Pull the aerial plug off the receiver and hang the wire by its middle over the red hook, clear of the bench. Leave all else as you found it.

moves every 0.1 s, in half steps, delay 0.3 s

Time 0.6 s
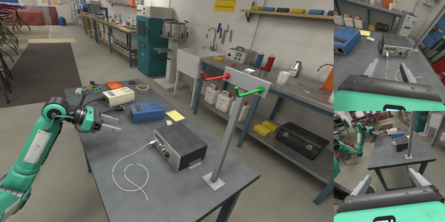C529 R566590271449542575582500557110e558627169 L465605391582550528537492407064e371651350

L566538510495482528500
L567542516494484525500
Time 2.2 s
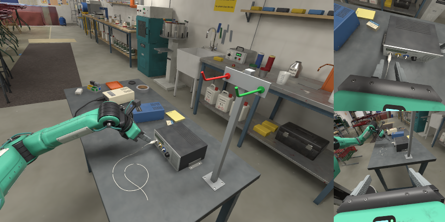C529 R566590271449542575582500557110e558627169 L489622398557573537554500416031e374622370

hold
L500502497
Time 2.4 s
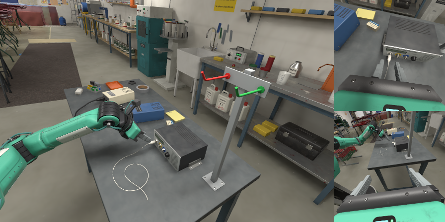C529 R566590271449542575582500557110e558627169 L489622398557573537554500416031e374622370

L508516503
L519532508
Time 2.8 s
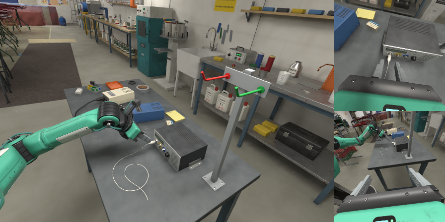C529 R566590271449542575582500557110e558627169 L490623398557573537554500416031e374622370

L521530512
L516524509
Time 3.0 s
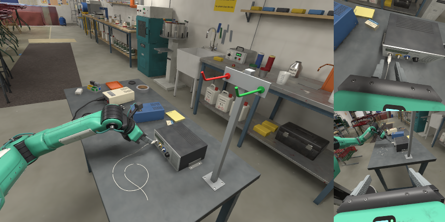C529 R566590271449542575582500557110e558627169 L492627400557574537554500416031e376623371

L509510504
L503502500
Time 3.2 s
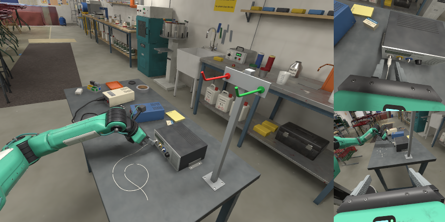C529 R566590271449542575582500557110e558627169 L495631401557574536554500416031e377623371

hold
L498498496498500499469
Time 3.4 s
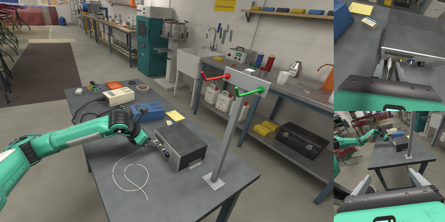C529 R566590271449542575582500557110e558627169 L496633402557573537554500416031e378624371

hold
L498496499500500500500
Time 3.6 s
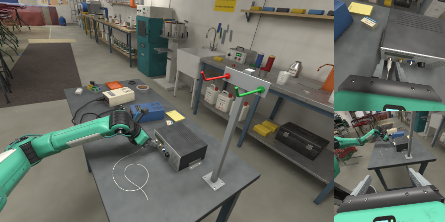C529 R566590271449542575582500557110e558627169 L496633402557573537554500416031e378624371

hold
hold
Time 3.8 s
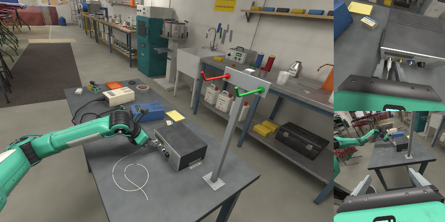C529 R566590271449542575582500557110e558627169 L496633402558573536554499416012e378624371

hold
L490496493
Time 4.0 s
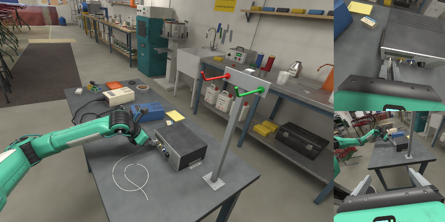C529 R566590271449542575582500557110e558627169 L496633402557574536554500416011e378624371

L482496487
L474496481
L469498478
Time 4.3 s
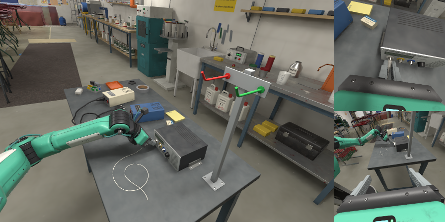C529 R566590271449542575582500557110e558627169 L496633402557574536553499416011e378624371

L467504477
L471514479
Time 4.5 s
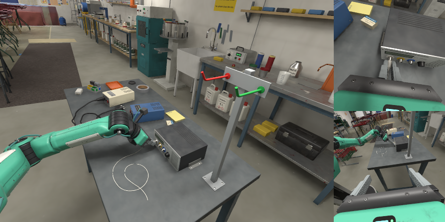C529 R567590271449542575582500557110e558627169 L495633401558573536554500416011e375625370

L479524485502500501500
L489526492502500501515
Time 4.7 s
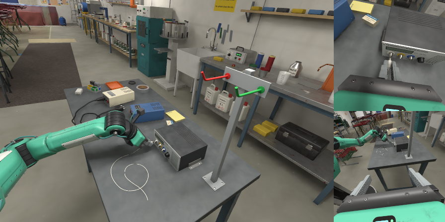C529 R566590271449542575582499557110e558627169 L491633399558573536554500416011e373626368

L495516494
L498504496
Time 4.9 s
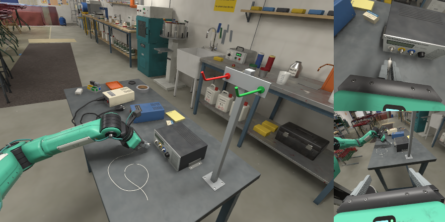C529 R566590271449542575582500557110e558627169 L488635397558573536554500416011e370629366

hold
hold
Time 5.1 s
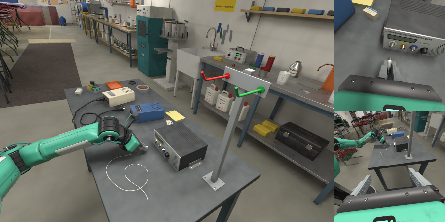C529 R566590271449542575582500557110e558627169 L487638397557573537554500416026e370630364

hold
L498476486499504504500
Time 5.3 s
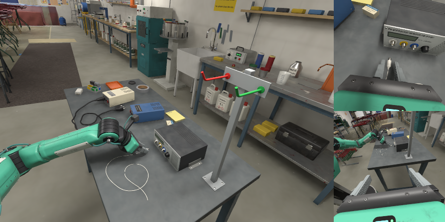C529 R566590271449542575582500557110e558627169 L487638397557573537554500416026e370631364

L496456470496508509500
L495454452493510517500
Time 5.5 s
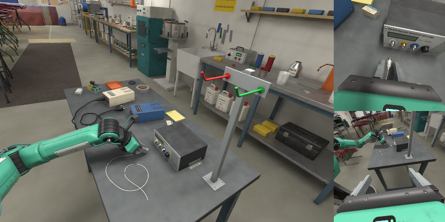C529 R566590271449542575582500557110e558627169 L487638397557573537554500416026e370630364

L492466438491514526500
L490480431490518527500
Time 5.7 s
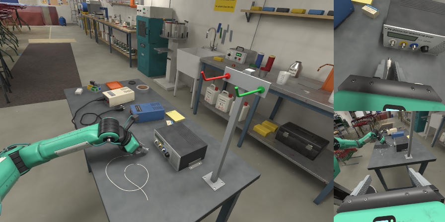C529 R566590271449542575582500557110e558627169 L487635395556575535552501415026e371627367

L489492433490518527497
L489500433489516529500e522432528
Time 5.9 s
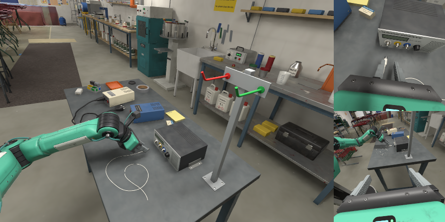C529 R566590271449542575582500557110e558627169 L487631389552580531548502413026e372619371

L486502434489516529500e537472521
L487502432489518529500
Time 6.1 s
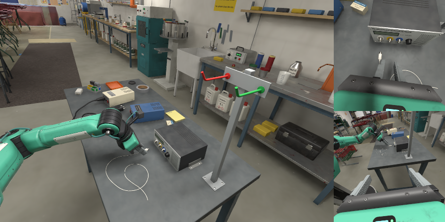C529 R566590271449542575582500557110e558627169 L486630384547584526544504410026e373615372

L488502430489518529500
L489504429489518529500e570530513
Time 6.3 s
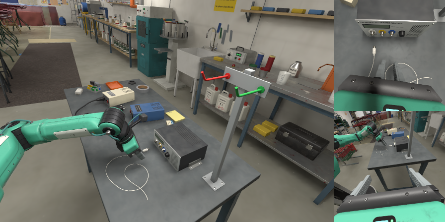C529 R566590271449542575582500557110e558627169 L485630376537591519536505407023e377606376

L488508430489516529496e560510513
L488514430489516526500e554502511
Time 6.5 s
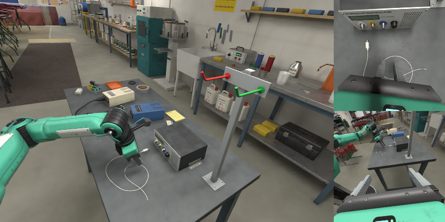C529 R566590271449542575582500557110e558627169 L483631369528595513530505405023e383610378

L489518433490516525500e550502509
L491518444493512520500e541500507
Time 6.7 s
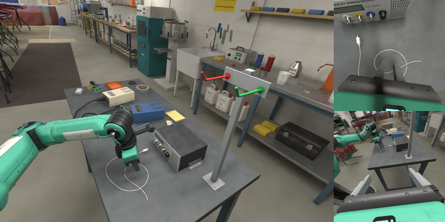C529 R566590271449542575582500557110e558627169 L482631361518598508523504403022e390611379

L493514461495508514500e528496505
L496508478e515496503
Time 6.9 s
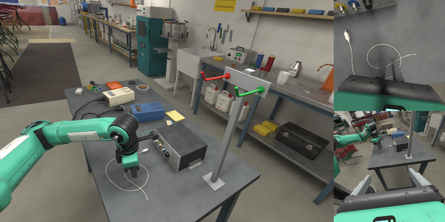C529 R566590271449542575582500557110e558627169 L481633354509600504517502401019e394611380

L499500492e507500500
hold
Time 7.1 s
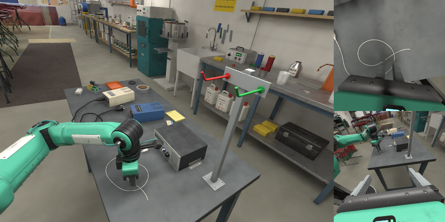C529 R566590271449542575582500557110e558627169 L480635349502600502513501401019e397610381

hold
hold
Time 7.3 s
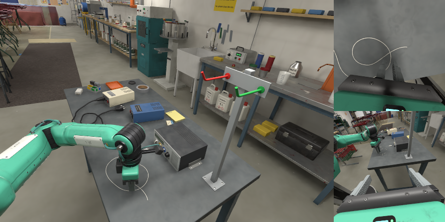C529 R566590271449542575582500557110e558627169 L480636347500600501512501401019e398609381

hold
hold
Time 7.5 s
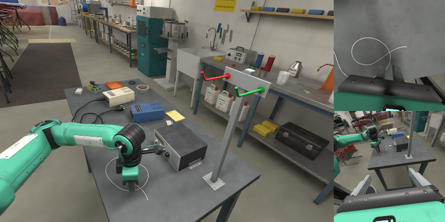C529 R566590271449542575582500557110e558627169 L480636347501600500512500401019e398610381

L498500499
hold
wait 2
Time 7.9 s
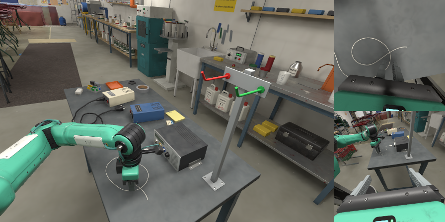C529 R566590271449542575582500557110e558627169 L480636347501600500512500401019e398610381

L500500497499500502500
L501504496e503498502
L499506494e504492501
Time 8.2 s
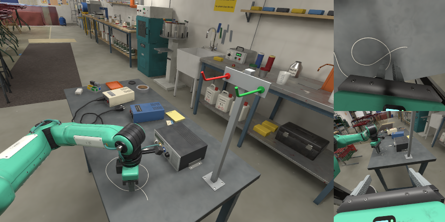C529 R566590271449542575582500557110e558627169 L480636347501600500512500401019e398610381

L499506494e498488503
L499508494
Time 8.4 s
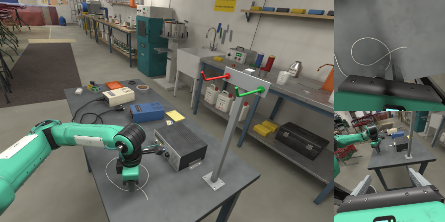C529 R566590271449542575582500557110e558627169 L480637347500600500512500401019e398610381

L499510494
L498510496
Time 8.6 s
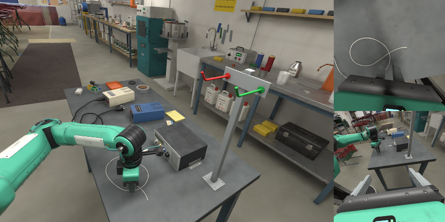C529 R566590271449542575582500557110e558627169 L480638347500600500512500401019e397608381

L498508499
L498508499
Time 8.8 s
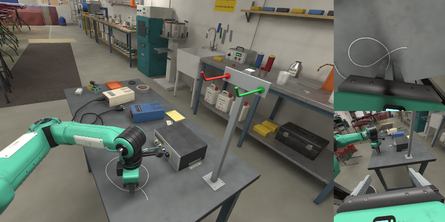C529 R566590271449542575582500557110e558627169 L480639346500600500512500401019e397608381

L500510497
L500510497
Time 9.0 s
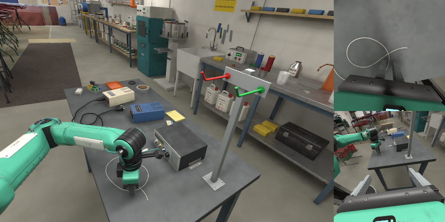C529 R566590271449542575582500557110e558627169 L480640346500600500512500401019e397608381

L500508497
L498498499
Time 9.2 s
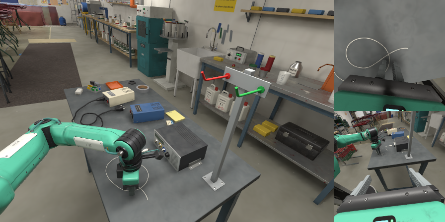C529 R566590271449542575582500557110e558627169 L480641346500600500512500401019e396608381

hold
hold
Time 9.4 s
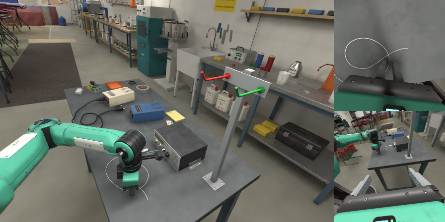C529 R566590270449542575582500557110e558627169 L480641346500600500512500401019e396608381

hold
hold
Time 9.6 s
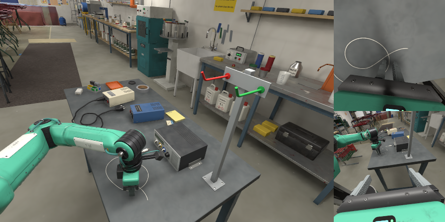C529 R567590271449542575582500557110e558627169 L480641346500600500512500401019e396608381

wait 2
L500500497500500500497
L500500497500500500496
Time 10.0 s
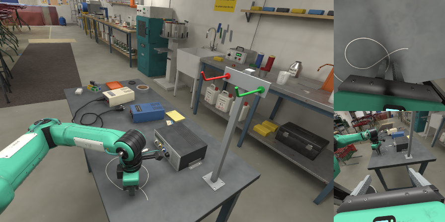C529 R566590271449542575582500557110e558627169 L480641346500600500512500401019e396608381

hold
L498500499500500500497
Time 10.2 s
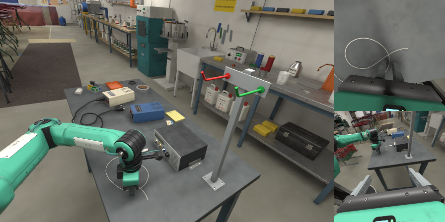C529 R566590271449542575582500557110e558627169 L480641346500600500512500401016e396608381

hold
L498500499502500501497
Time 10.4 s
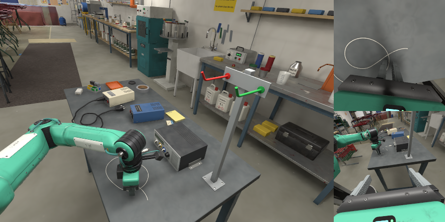C529 R566590270449542575582500557110e558627169 L480641346500600500512500401015e396608381

hold
L498500499500500500497
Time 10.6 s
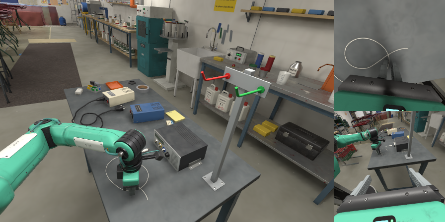C529 R566590271449542575582500557110e558627169 L480641346500600499512499401012e396608381

hold
hold
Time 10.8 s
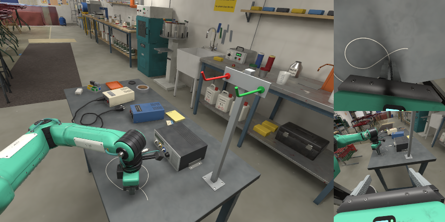C529 R566590271449542575582500557110e558627169 L480641346499600500512500401008e397608381

hold
hold
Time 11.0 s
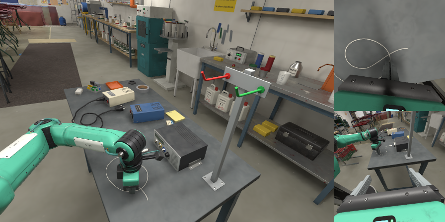C529 R566590270449542575582500557110e558627169 L480641346500600500512500401001e396608381

L498472499503504500500
L500442500506508499500e520480507
L502418501508510496500e520456509
L502406504508512496500e516442512
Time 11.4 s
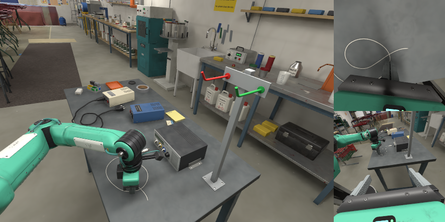C529 R566590271449542575582500557110e558627169 L480641346500600500511500401001e397608381

L502400511509516494500e513438509
L504398518512520494500e515438506
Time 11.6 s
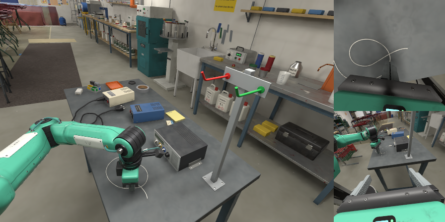C529 R566590271449542575582500557110e558627169 L480634347500600502508502400001e399603382

L506396526516524492500e509436504
Re500500503 L508394530517526493500e506438502
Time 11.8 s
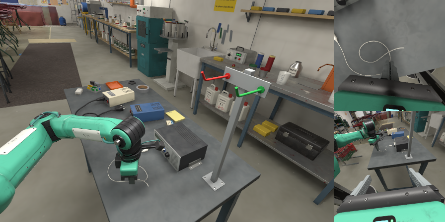C529 R566590271449542575582500557110e558627169 L480626347502600505504504400001e399600383

L507394532519528491500e508444499
L508392533519528491500e506450499
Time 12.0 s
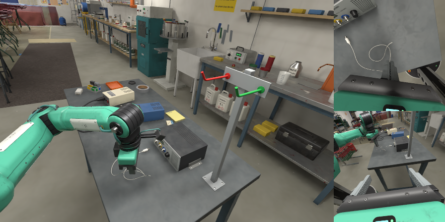C529 R566590271449542575582500557110e558627169 L481613350506599510495510401001e400590384

L508392533519528491500e502446497
L508392533519528491500e499444494
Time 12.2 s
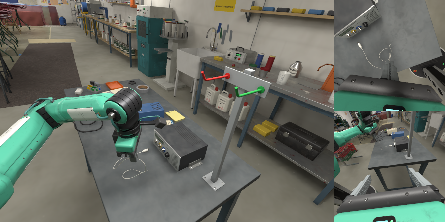C529 R566590271449542575582500557110e558627169 L482602354510598516486517403001e401584384

L510390531520530489500e500446493
L511392530520528489500e497444490
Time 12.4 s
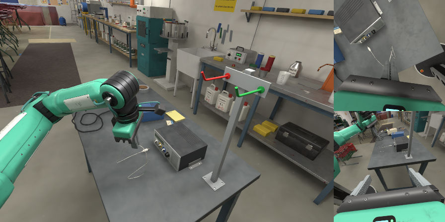C529 R566590271449542575582500557110e558627169 L483590358515597521476524406001e401578383

L515394523520528489500e504448491
L520394514520528489500e511444488
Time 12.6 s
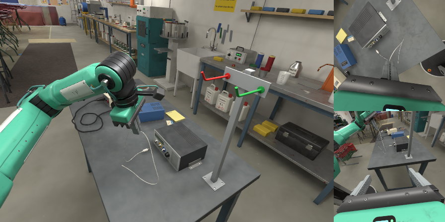C529 R566590271449542575582500557110e558627169 L484579362521594526467531411001e400572383

L526398501519528491500e515440486
L531400490519528491500e520440485
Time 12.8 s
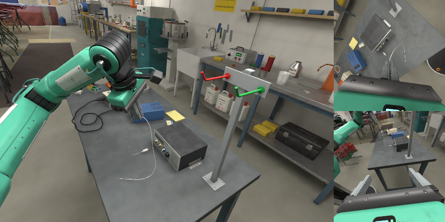C529 R566590271449542575582500557110e558627169 L486570364526592529461537416001e400569382

L537408475519528491500e529444484
L544418462519526491500e531442480
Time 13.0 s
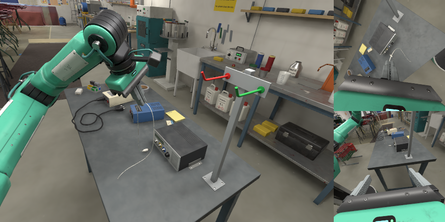C529 R566590271449542575582500557110e558627169 L488557366534588533452546425001e401560380

L548430450516522492500e535444478
L549440441513520492500e542450478
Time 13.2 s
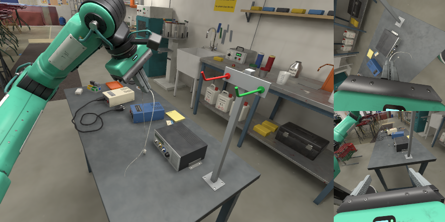C529 R566590271449542575582500557110e558627169 L492546365540585534446552434001e404553378

L550444437513520492500e547456479
L547448438513518492500e547458479
